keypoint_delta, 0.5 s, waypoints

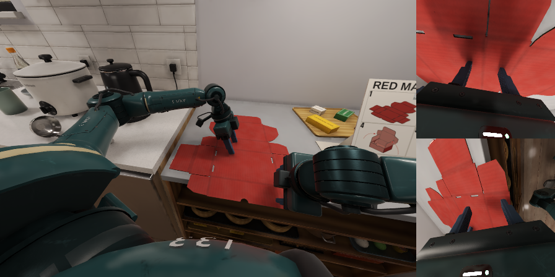R 195 332 202, 10 88 47, -19 48 -86, 66. L 96 366 396, 37 92 -12, 31 0 95, 59. Base. Head 32 40. Camera 1263, 0 64 77, 100 0 0

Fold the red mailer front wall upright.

R472542484492485515501497520 L501510499498499498501500506 B500500500
